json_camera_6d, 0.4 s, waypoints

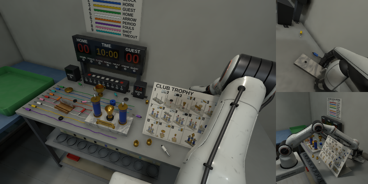R 389 87 933, -9 78 62, -18 -62 76, 53, tips 21 27 177, 34 102 178, 9 102 178, -14 57 93, -30 56 84. Base. Camera 634, 8 -78 -62
{"arm": {"position": [0.389, 0.087, 0.933], "rotation": [-0.980, 0.046, -0.193, -0.179, -0.623, 0.761], "gripper": 0.053, "thumb": [0.021, 0.027, 0.177], "index": [0.034, 0.102, 0.178], "middle": [0.009, 0.102, 0.178], "ring": [-0.014, 0.057, 0.093], "little": [-0.030, 0.056, 0.084]}, "base": [0.000, 0.000, 0.000]}

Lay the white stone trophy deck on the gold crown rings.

{"arm": {"position": [0.389, 0.082, 0.929], "rotation": [-0.980, 0.046, -0.193, -0.180, -0.623, 0.762], "gripper": 0.036, "thumb": [0.024, 0.060, 0.168], "index": [0.032, 0.084, 0.174], "middle": [0.008, 0.086, 0.173], "ring": [-0.014, 0.057, 0.086], "little": [-0.029, 0.057, 0.078]}, "base": [0.000, -0.001, 0.000]}
